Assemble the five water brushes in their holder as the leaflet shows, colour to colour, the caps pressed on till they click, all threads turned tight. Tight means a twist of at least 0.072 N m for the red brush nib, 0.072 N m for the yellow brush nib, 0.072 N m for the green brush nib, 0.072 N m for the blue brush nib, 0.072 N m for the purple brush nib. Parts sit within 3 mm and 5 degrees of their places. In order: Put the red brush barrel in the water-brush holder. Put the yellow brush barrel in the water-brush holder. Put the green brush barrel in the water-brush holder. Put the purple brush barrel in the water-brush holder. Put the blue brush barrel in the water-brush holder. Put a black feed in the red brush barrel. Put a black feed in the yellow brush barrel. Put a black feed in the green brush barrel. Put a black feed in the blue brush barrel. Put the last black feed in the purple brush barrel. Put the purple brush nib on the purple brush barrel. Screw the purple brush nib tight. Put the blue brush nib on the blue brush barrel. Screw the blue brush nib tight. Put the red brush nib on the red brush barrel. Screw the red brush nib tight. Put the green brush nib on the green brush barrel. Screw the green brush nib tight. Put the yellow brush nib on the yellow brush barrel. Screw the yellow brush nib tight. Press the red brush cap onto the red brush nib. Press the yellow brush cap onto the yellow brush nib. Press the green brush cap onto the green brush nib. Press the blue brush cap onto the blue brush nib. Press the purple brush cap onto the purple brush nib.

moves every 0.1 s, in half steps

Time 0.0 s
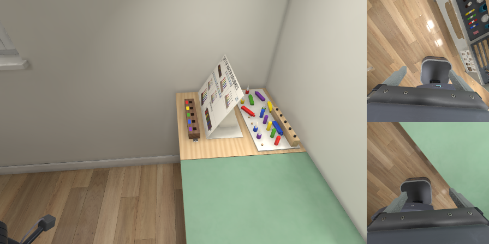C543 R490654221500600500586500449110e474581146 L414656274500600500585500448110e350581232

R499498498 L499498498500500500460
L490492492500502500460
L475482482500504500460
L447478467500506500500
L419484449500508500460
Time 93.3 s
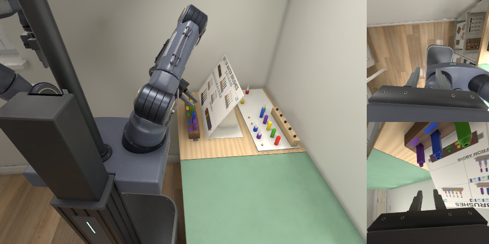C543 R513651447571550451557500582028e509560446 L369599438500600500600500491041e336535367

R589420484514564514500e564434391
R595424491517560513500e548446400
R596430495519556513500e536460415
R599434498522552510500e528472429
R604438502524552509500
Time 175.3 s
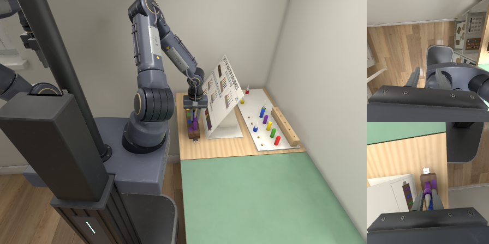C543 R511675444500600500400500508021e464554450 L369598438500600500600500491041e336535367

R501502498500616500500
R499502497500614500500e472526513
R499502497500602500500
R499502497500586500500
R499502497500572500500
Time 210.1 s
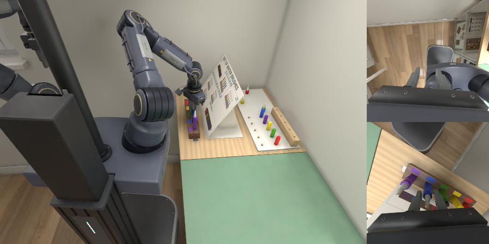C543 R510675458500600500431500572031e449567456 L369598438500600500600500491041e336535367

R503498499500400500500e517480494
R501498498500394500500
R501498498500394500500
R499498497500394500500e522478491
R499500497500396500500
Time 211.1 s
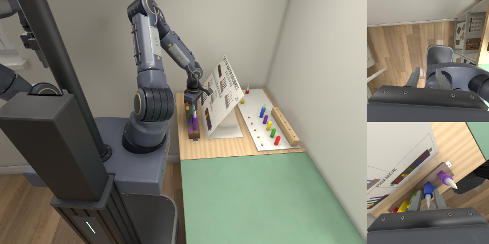C543 R510675458501600500456500410031e464554450 L369598438500600500600500491041e336535367

R501498496500404500500e535476485
R501496498500420500500
R500496500500446500484
R499500497499474502500
hold
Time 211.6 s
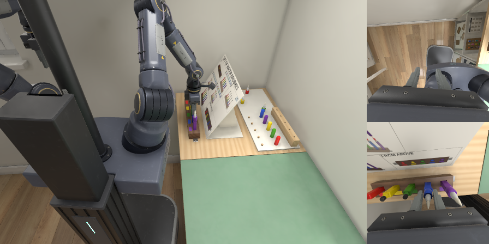C543 R509675458500600500506500400021e471549447 L369598438500600500600500491041e336535367

R501500498500500500500
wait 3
R501500498500500500490
hold
hold
R501500498500534500500
R501500498500570500500
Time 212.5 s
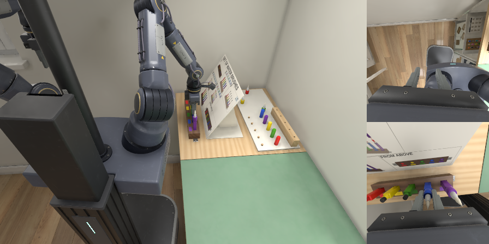C543 R510675458500600500504500400021e470550448 L369598438500600500600500491041e336535367

R501500498500598500500e458526516
R501500498500610500500
R501500498501618498500
R501500498500618500500e455534517
R501500498500622500500
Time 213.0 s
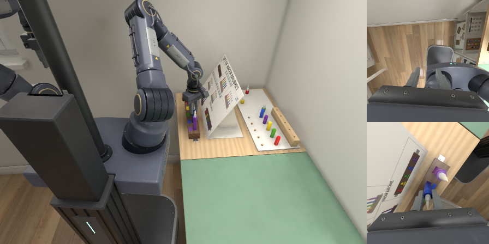C543 R510675458500600500416500446021e459557452 L369598438500600500600500491041e336535367

R501500498500624500500
R501500498500620500500
R501500498500618500500e470532512
R501500498500608500500
R501500498500592500500
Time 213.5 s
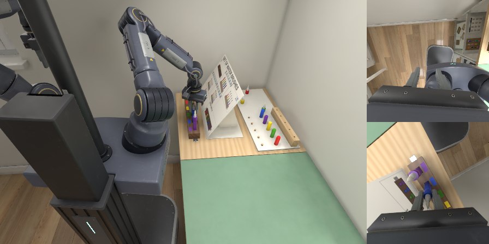C543 R510675458500600500411500546022e451565455 L369598438500600500600500491041e336535367

R501500498500574500500
R501500498500558500500
R501500498500542500500e492512504
R501500498500530500500
R501500498500518500500
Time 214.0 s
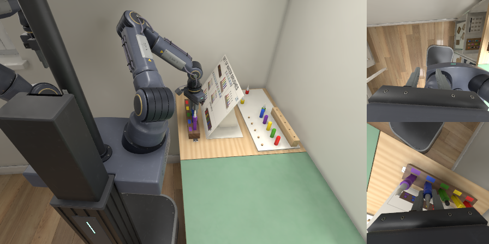C543 R510675458500600500442500581021e449568456 L369598438500600500600500491041e336535367

hold
hold
hold
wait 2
R500500496
hold
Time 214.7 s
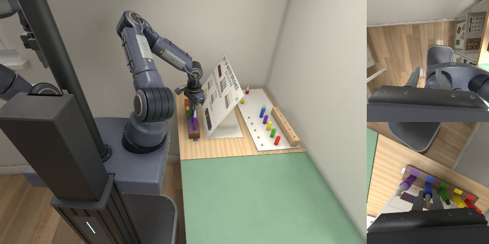C543 R510675458500600500444500583020e449568456 L369598438500600500600500491041e336535367

hold
R501500498500502500513
hold
hold
hold
hold
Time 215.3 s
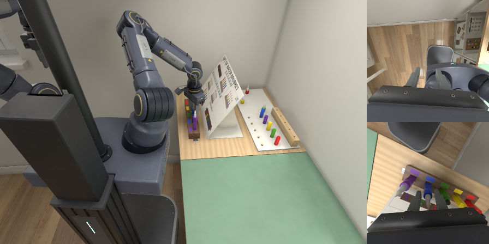C543 R510675458500600500444500583033e449568456 L369598438500600500600500491041e336535367

R501500498
R501496496
R501482496
R499466497
R498454499
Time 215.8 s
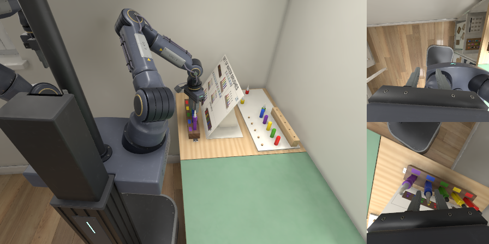C543 R510670458500600500445500583033e448565454 L369598438500600500600500491041e336535367

R501450498e482478480
R501448498e480482480
R501450498500500500504e484480479
R500450500
R497450501500498500500
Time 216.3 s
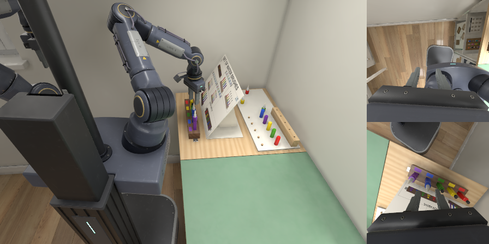C543 R510657458500600500445500583037e444559448 L369598438500600500600500491041e336535367

R501452498
R504456495500502500500
R503472497
hold
hold
hold
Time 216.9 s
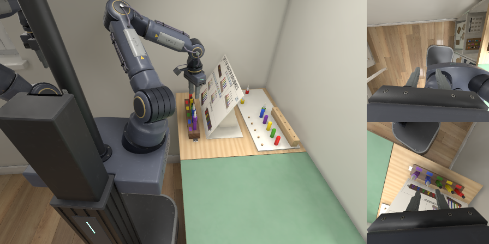C543 R510650458500600500445500583037e442555444 L369598438500600500600500491041e336535367

B503501500
B511502499
B523504497
B535506495
B546508494
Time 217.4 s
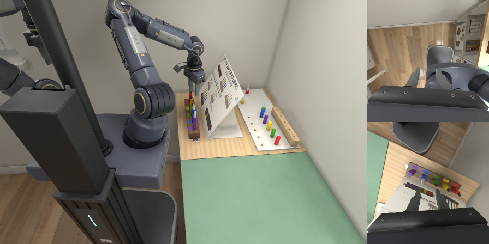C543 R510649466500600501446500584037e442555453 L369598446500600501600500491041e335535376

B554510493
R500500500 B561511493
B564512492
B565511492
B562511492
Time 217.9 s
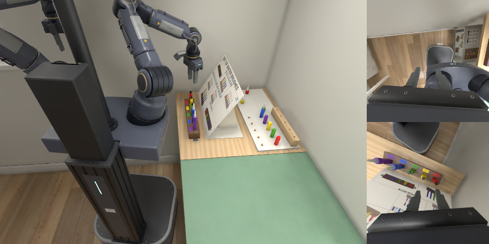C543 R509650493500600500448500585037e441555485 L368599477500600500599500488041e333535411

B559510493
B554510493
B545508494
B535507495
B524504497
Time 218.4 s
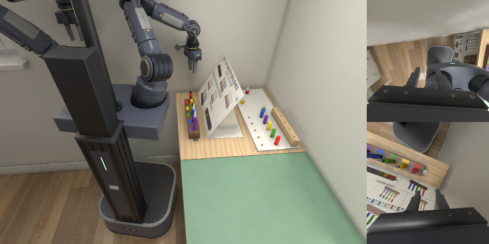C543 R510650521500600500450500587037e441555510 L368599509500600500599500486041e331535439

B511502499
hold
hold
hold
hold
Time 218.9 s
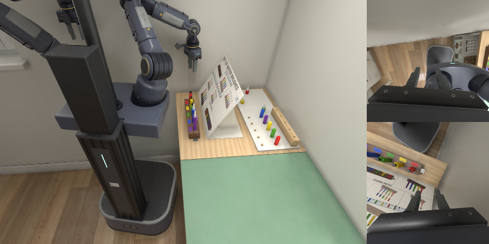C543 R510649523500600500450500587037e441555513 L368598511500600500599500485041e331535442

hold
hold
hold
R503476497500498500500
R511452493499492502500
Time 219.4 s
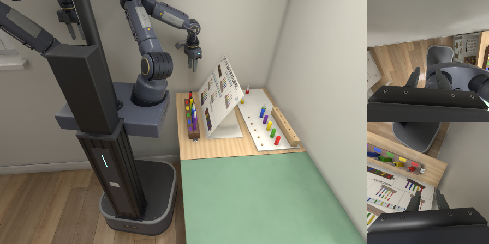C543 R510648523500600500450500586037e441555513 L368598511500600500599500485041e331535443

R530434484497476503500
R554426473496460507500
R578434463493444508500
R596444460491432508500
R610454462492426506500
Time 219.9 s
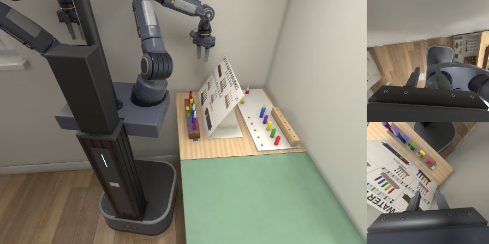C543 R525631517496600494420500560037e457543508 L368598511500600500599500485041e331535442

R615460466495428503500
R618466471498428501500
R620474478500430500500
R619490486501428498500
R616510498502426499500e595518496
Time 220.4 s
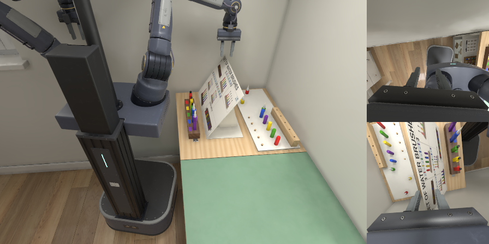C543 R553624511499599490400499505037e485540502 L368598511500600500599500485041e331535442

R607534512504426499500e593534505
R597556525504426501500
R583576536506426502500
R571588542506428502500
R561598546506432502500
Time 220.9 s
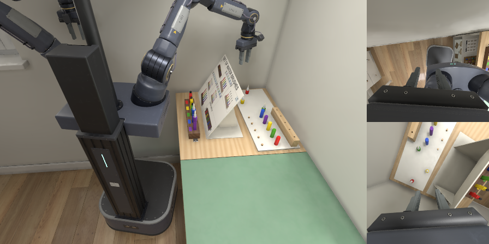C543 R582639517503600494423499436037e508552505 L368598511500600500599500485041e331535442

R552602547505436504500
R548606548505438506500
R544608549505440506500
R537608545505446504500
R528600538503456503500
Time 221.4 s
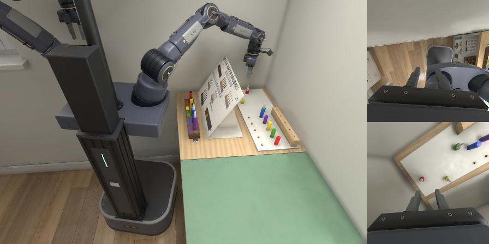C543 R594663528501600498464499407037e526576507 L368598511500600500599500485041e331535442

R517584526503470503500
R507564517501482502500
R502532507502492501500
R497510503
hold
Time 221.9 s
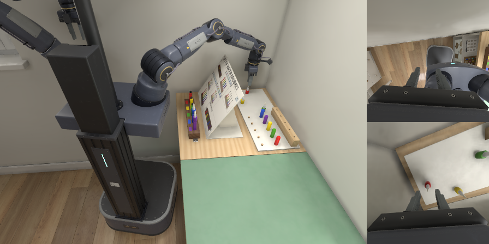C543 R598680533499600500483500401037e532589507 L368598511500600500599500485041e331535442

hold
hold
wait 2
R496496499
hold
hold
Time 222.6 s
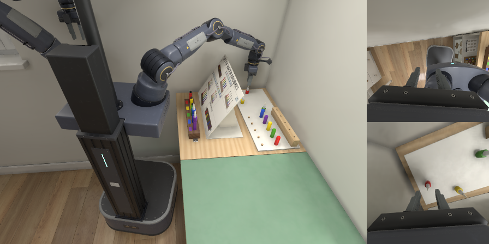C543 R598680533499600500483500401037e532589507 L368598511500600500599500485041e331535442

hold
R501514498
R501530498
R499542498501500498500
R498542499
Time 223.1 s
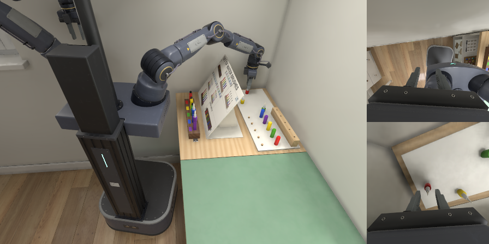C543 R598685533500600500483500401037e533593507 L368598511500600500599500485041e331535442

R498542499e505536506
R501542498e503540503
R501538498
R498530499500500500478
R496516499
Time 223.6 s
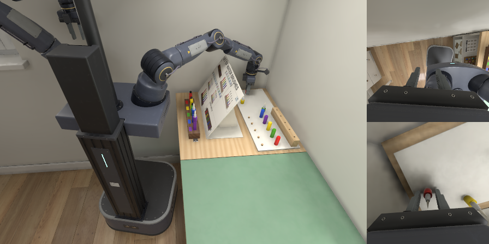C543 R598696533500600500483500401037e534602507 L368598511500600500599500485041e331535442

R498506499
hold
hold
hold
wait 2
R497478497500498500490
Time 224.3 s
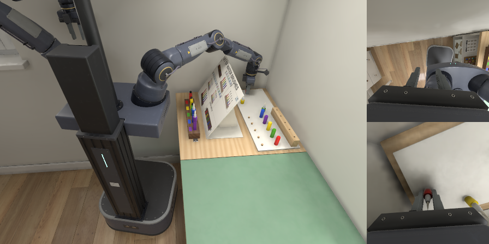C543 R598697533500600500483500401021e534603507 L368598511500600500599500485041e331535442

R495454494499492502500
R486426490500472506500
R476408482500452515500
R470392476498438520500
R467384471497430522500
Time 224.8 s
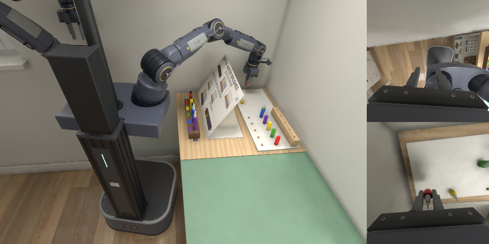C543 R594678530491600498514499401021e533587505 L368598511500600500599500485041e331535442

R466384469494426521500
R462384466490424520500
R460390465489426515500
R457396464490426512500e458424502
R451402462491424508500
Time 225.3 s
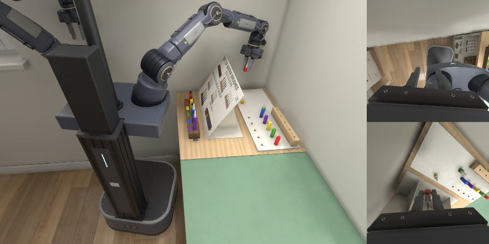C543 R586652523482597483569500427021e526568502 L368598511500600500599500485041e331535443

R445408460493424504500
R438416458496422501500
R429424458501422498500
R420434459509424499500
R414446459515426500500
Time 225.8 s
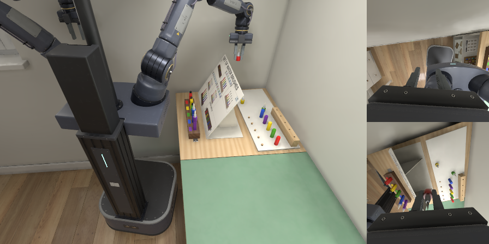C543 R568628511499597475600500496021e507539489 L368598511500600500599500485041e331535442

R405460461518426503500
R400474463519428506500
R399488467518428510500
R404502473515426511500
R411516477512426510500
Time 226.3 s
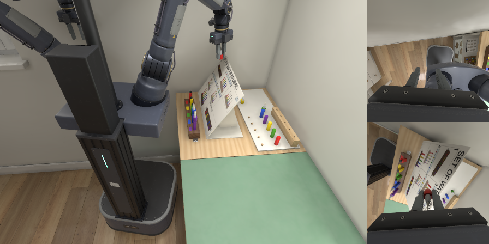C543 R545623503505600492584500554021e499526452 L368598511500600500599500485041e331535443

R415528483509426511500
R424540487505426510500
R429552493504424507500
R436562497503426505500
R439574500501424502500
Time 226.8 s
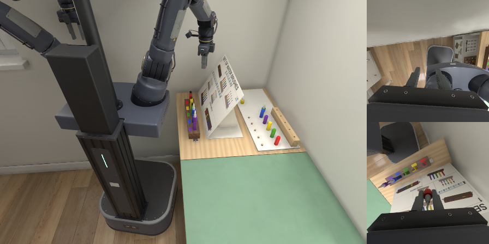C543 R522635500499600500523500597021e498527444 L368598511500600500599500485041e331535443

R445582502500424500500
R448588505500422500500
R452592506500426500500
R456592507501432498500
R465580504502448499500
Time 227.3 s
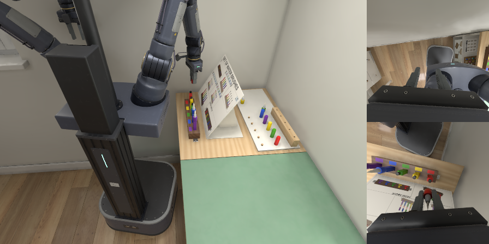C543 R509659501500600499457501590021e499529471 L368598511500600500599500485041e331535442

R480558502502468501500
R491530501502484501500
hold
R499498498
hold
